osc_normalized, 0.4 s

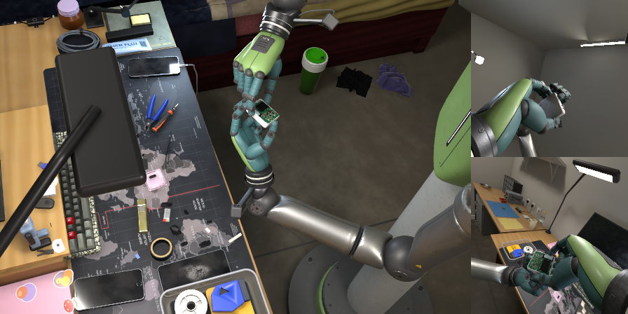R 485 74 343, -11 37 -92, 34 88 32, 26, tips 15 19 124, 15 77 125, 6 43 71, -10 40 63, -21 40 57. L 473 87 325, -29 -22 93, -90 40 -18, 48, tips 15 -18 124, 24 -81 125, 6 -81 125, -10 -43 56, -22 -42 51. Camera 396 734 1144, 10 -54 -83, -96 -28 7

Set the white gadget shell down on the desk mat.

[0.000, 0.000, 0.000, 0.000, 0.000, 0.000, 0.77, 0.000, 0.010, -0.001, 0.002, -0.012, -0.003, 0.000, 0.001, -0.043, 0.001, 0.002, -0.030, -0.004, 0.009, -0.024, 0.000, 0.000, 0.000, 0.000, 0.000, 0.000, 0.00, -0.021, 0.220, 0.067, 0.009, -0.124, 0.019, 0.003, -0.119, 0.033, 0.000, 0.000, 0.000, 0.000, 0.000, 0.000]
